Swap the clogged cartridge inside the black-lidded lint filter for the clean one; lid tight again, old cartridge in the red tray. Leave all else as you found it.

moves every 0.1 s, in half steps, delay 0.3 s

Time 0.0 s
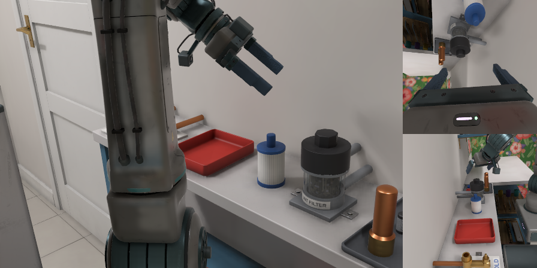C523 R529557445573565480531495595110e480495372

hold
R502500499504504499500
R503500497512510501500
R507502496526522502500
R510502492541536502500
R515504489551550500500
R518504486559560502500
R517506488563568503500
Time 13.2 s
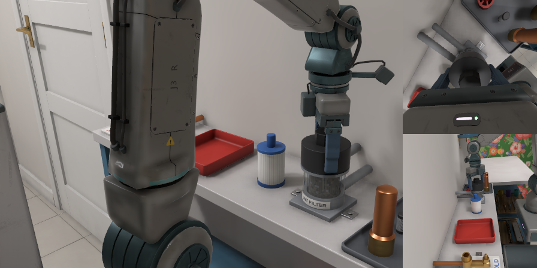C523 R550590429500600500505500400085e490496375

R498498500500394500500
R498498500500394500500
R498498500500392500500
R498498500500392500500
R500498500500394500500
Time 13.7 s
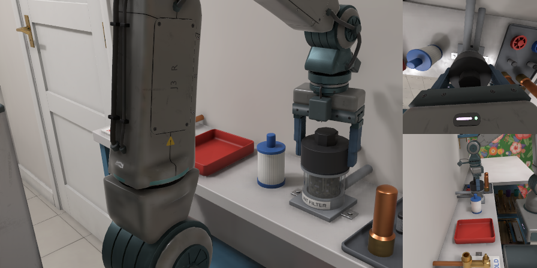C523 R550590430500600500591500459085e490496375

R500498500500394500500
R500498500500394500500
R500498500500394500500
R500498500500394500500
R500498500500394500500
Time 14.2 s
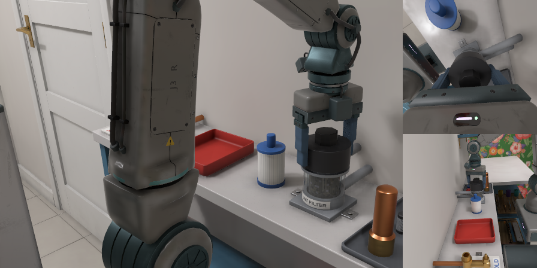C523 R549590430500600500583500555085e490496375

R500498500500400500500
R500498500500410500500
R500498500500436500500
R500498500500470500500
hold
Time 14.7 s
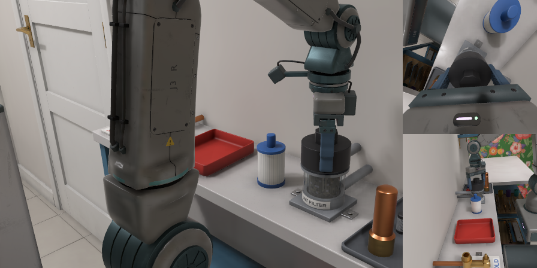C523 R549590429500600500512500599085e490496375

hold
R500500500500500500514
hold
hold
hold
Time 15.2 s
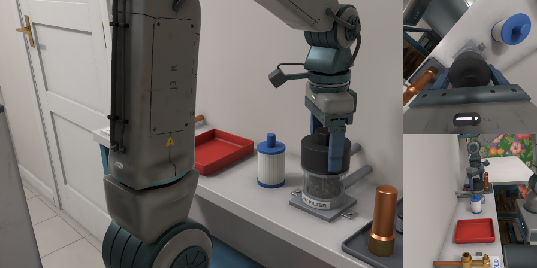C523 R549590429500600500491500600090e490496375

R500500500500506500500
R500500500500534500500
R500500500500564500500
R500500500500588500500
R500500500500600500500
R500500500500606500500
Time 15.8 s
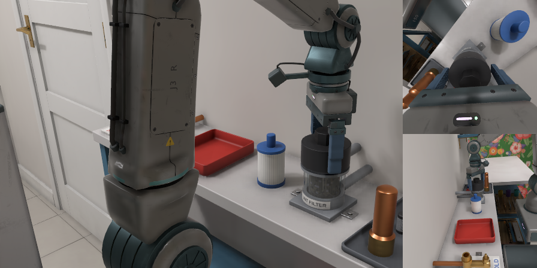C523 R549590430500600500502500600099e490496375

R500498500500606500500
R500498500500606500500
R500500500500606500500
R500500500500606500500
R500500500500606500500
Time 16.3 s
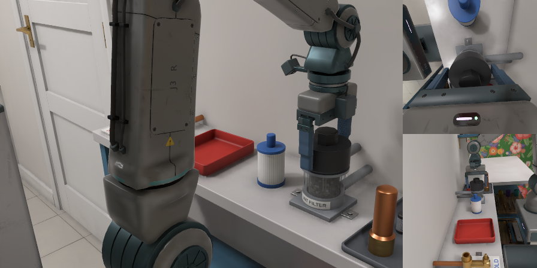C523 R549590429500600500586500551099e489496375

R500500500502606500500
R500500500502606500500
R500500498500606502500
R500500498500606502500
R500500500500606500500
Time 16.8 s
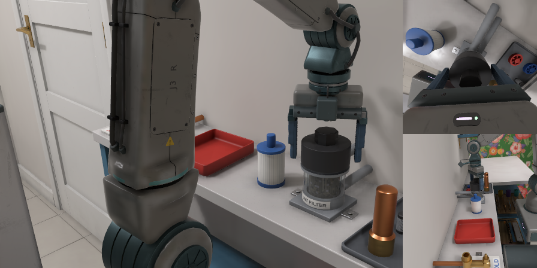C523 R549590430500600500589500455099e489496375

R500500500500606500500
R500500500500606500500
R500500500500606500500
R500500500500608500500
R500500500500608500500
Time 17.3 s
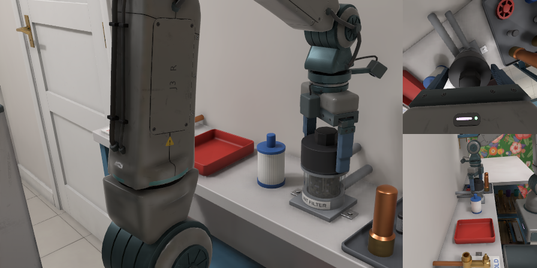C523 R549590429500600500520500402099e490496375

R500500500500606500500
R500500500500606500500
R500500500500606500500
R500500500500604500500
R500498500500594500500
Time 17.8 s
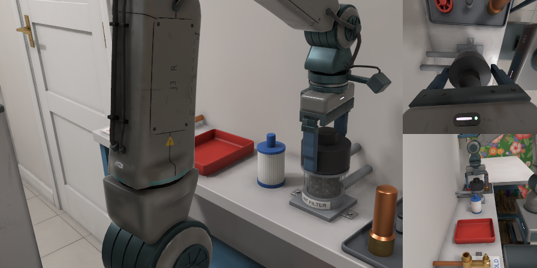C523 R549590429500600500428500430099e490496375

R500498500500580500500
R500500500500548500500
hold
hold
R500500500500500500460
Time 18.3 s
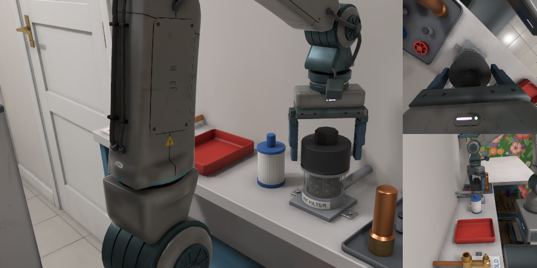C523 R549590429500600500401500514099e490496375

R500500500500500500460
R500500500500500500460
R500500500500500500490
R500500500500494500490
R500500500500466500490
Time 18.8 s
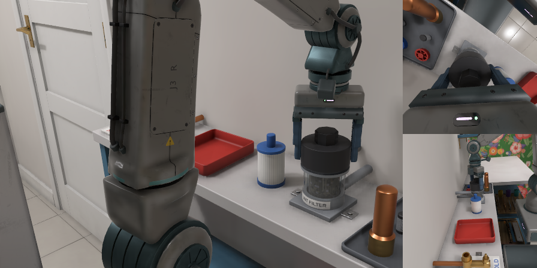C523 R549590429500600500402500521085e490496375

R500500500500434500500
R500500500500412500500
R500500500500400500500
R500500500500394500500
R500500500500394500500
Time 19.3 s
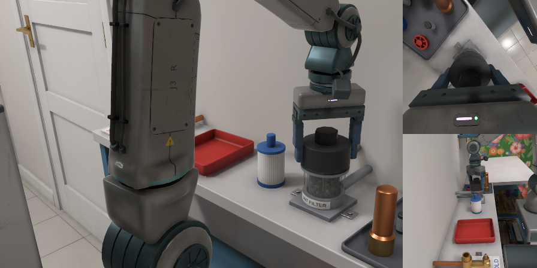C523 R549590429500600500401500487085e490496375

R500500500500394500500
R500500500500394500500
R500500500500394500500
R500500500500394500500
R498500500500394500500
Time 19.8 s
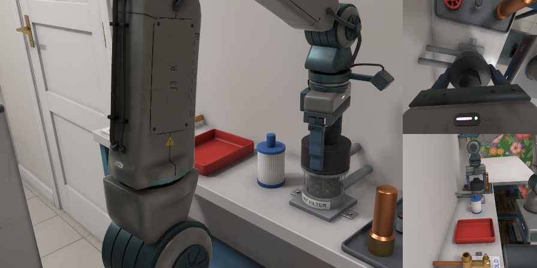C523 R550590429500600500456500410085e490496375

R498500500500394500500
R498500500500392500500
R498500500500392500500
R500500500500394500500
R500500500500394500500
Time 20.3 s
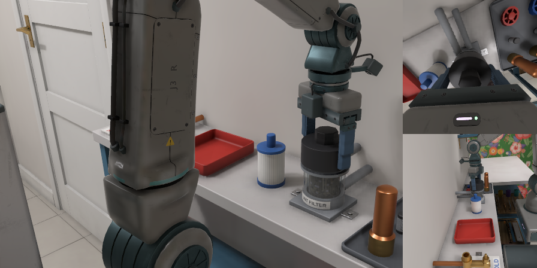C523 R550590429500600500561500421085e490496375

R500500500500394500500
R500500500500394500500
R500500500500394500500
R500500500500394500500
R500500500500394500500
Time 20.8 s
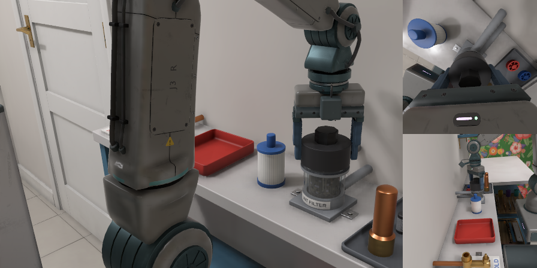C523 R549590429500600500600500498085e489496375

R500500500500394500500
R500500500500394500500
R500500500500394500500
R500500500500404500500
R500500500500420500500
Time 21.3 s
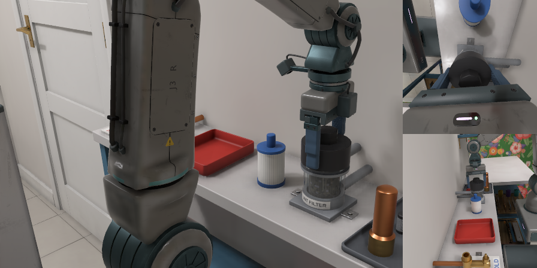C523 R549589429500600500556500583085e490496375

R500500500500454500500
R500500500500484500500
hold
hold
R500500500500500500514
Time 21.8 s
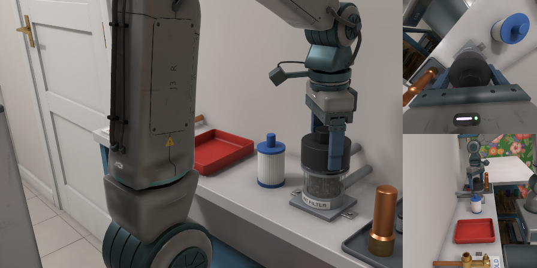C523 R549589429500600500491500600085e490496375

hold
hold
hold
R500500500500506500500
R500500500500534500500
R500500500500566500500
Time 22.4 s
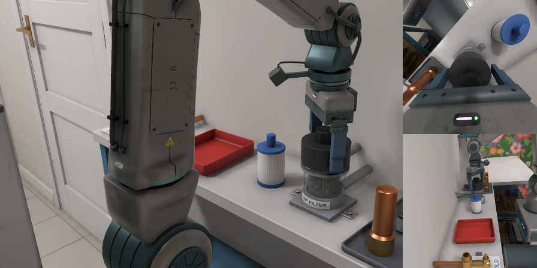C523 R549589429500600500491500600099e490496375

R500500500500588500500
R500500500500600500500
R500500500500604500500
R500500500500606500500
R500498500500606500500
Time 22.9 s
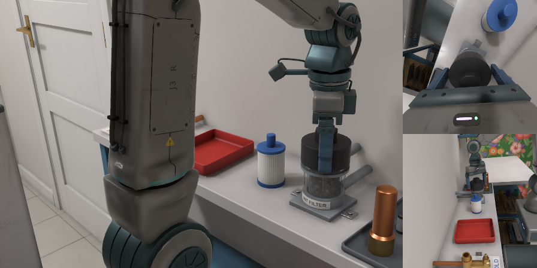C523 R549589429500600500542500591099e489496375

R500498500500606500500
R500500500500606500500
R500500500500606502500
R500500500500606502500
R500500500500606500500
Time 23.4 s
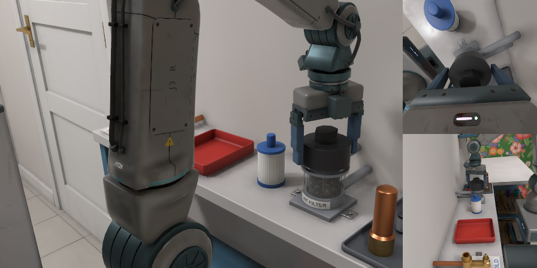C523 R549589429500600500599500514099e489496375

R500500500500606500500
R500500498500608500500
R500500500500608500500
R500500500500606500500
R500500500500606500500
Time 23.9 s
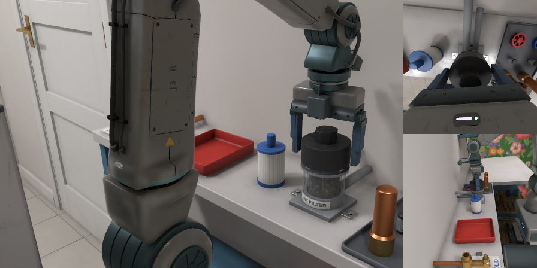C523 R549589429500600500572500431099e489496375

R500500500500606500500
R500500500500606500500
R500500500500606500500
R500500500500606500500
R500500500500606500500
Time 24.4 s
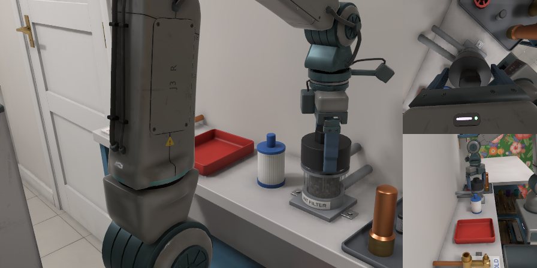C523 R549589429500600500470500405099e489496375

R500500500500606500500
R500500500500604500500
R500500500500594500500
R500500500500580500500
R500500500500548500500
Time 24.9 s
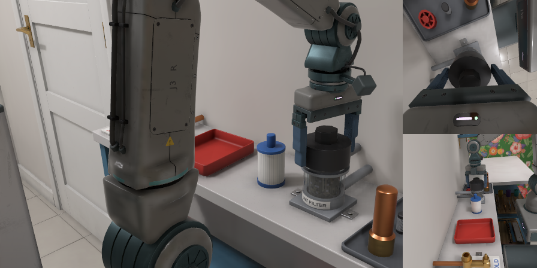C523 R549589429500600500404500473099e490496375

hold
hold
R500500500500500500460
R500500500500500500460
R500500500500500500460
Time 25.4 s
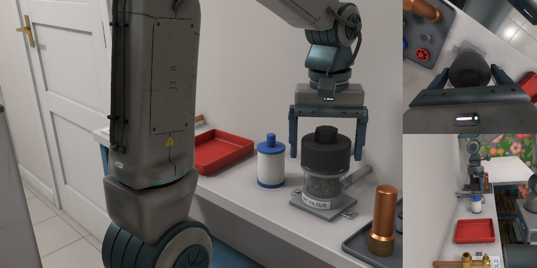C523 R549589429500600500402500521099e490496375

R500500500500500500490
R500500500500494500490
R500500500500466500490
R500500500500436500500
R500498500500412500500
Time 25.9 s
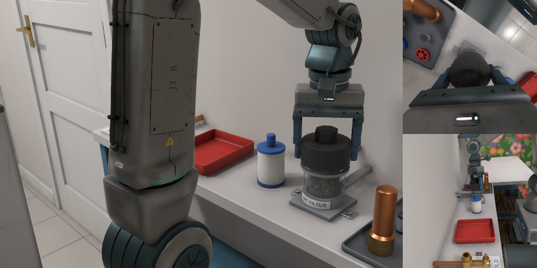C523 R549589429500600500402500519085e490496375

R500498500500400500500
R500498500500396500500
R500498500500394500500
R500498500502394500500
R500498500502394500500
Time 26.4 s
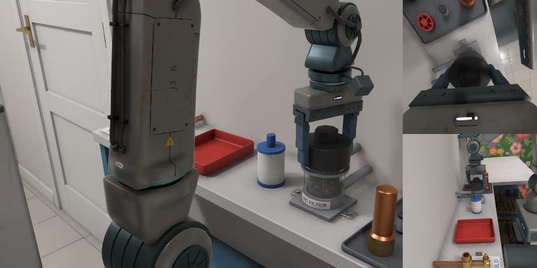C523 R549589429500600500418500443085e490496375

R500498500502396500500
R500498500502396500500
R500498500502394500500
R500498500502394500500
R500498500500394500500
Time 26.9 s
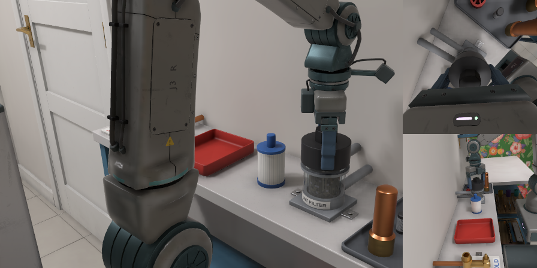C523 R549589429500600500493500400085e489496375

R500498500500394500500
R500496500500394500500
R500496500500394500500
R500496500500396500500
R500496500500396500500
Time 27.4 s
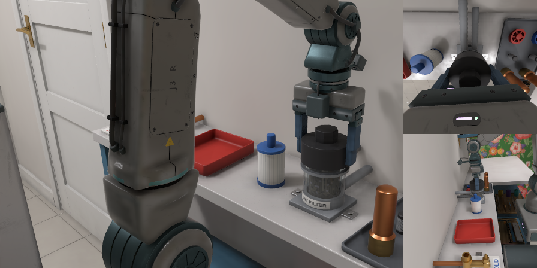C523 R549589429500600500586500449085e489496375

R500496500500394500500
R500494500500394500500
R500494500500394500500
R500494500500394500500
R500494500500394500500
